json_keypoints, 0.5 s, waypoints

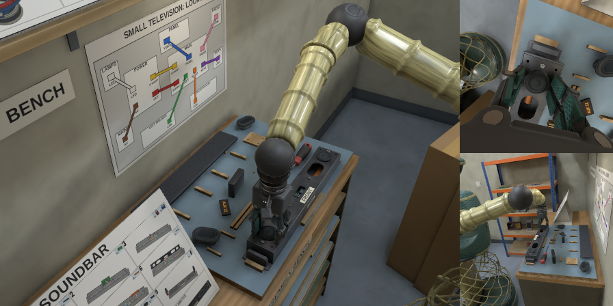R 668 16 89, 0 0 -100, 93 -37 0, 52. Base. Camera 631 727 897, 15 -77 -62, -98 -18 -1
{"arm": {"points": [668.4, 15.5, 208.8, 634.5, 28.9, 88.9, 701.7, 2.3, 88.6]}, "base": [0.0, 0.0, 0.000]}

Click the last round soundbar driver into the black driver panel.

{"arm": {"points": [668.2, 16.0, 211.9, 642.1, 26.2, 92.0, 693.4, 5.8, 91.8]}, "base": [0.1, 0.0, 0.000]}
